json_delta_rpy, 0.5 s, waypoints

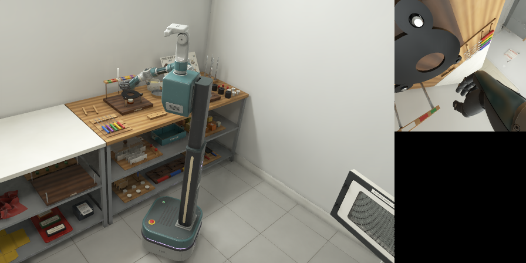R 638 -413 989, 98 12 -15, -18 84 -52, 19, tips 15 30 124, 21 64 126, 4 63 125, -13 64 122, -28 66 110. Base. Camera -475 1653 2037, 19 -83 -52, -95 -29 11

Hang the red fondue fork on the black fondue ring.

{"arm": {"position": {"x": -39.6, "y": 71.4, "z": -29.3}, "rotation": {"roll": -19.9, "pitch": 10.1, "yaw": 19.2}}}
